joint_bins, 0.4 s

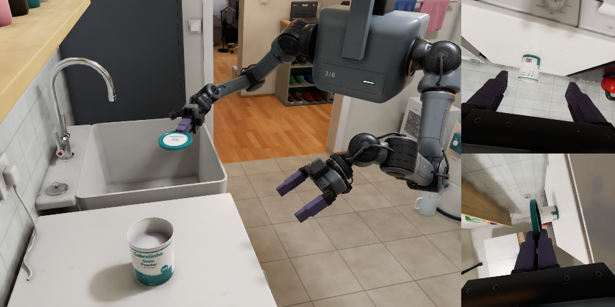R joints -28 43 22 114 -21 10 -44, 502 -398 992, 92 39 -8, -8 -3 -100, 8. L joints 29 13 -8 100 -65 -49 52, 633 97 1008, 68 -48 -56, 58 82 0, 94. Torso joints 408. Base. Camera 1278 399 1525, -70 -53 -49, -61 79 2

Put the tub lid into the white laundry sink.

128 128 128 128 128 128 128 0 128 128 128 128 127 128 128 255 128 112 98 141
